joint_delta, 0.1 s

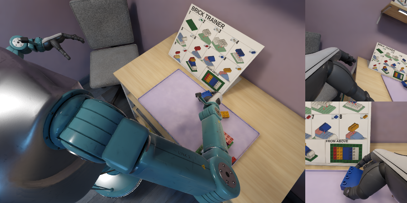R joints 6 60 -30 86 9 -15 112, 489 -435 33, 45 48 -75, 73 -68 0, 36, tips 15 14 124, 16 86 126, 6 43 69. L joints -14 33 17 119 95 -53 13, 386 232 220, 5 -91 -41, -100 -2 -7, 96, tips 15 12 123, 21 -106 124, 4 -106 125. Torso joints 357. Base. Camera 22 -382 748, 41 24 -88, 41 -91 -5

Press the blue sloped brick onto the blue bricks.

R409520598598467411559485t504529493i502466494m500500497 B500500500
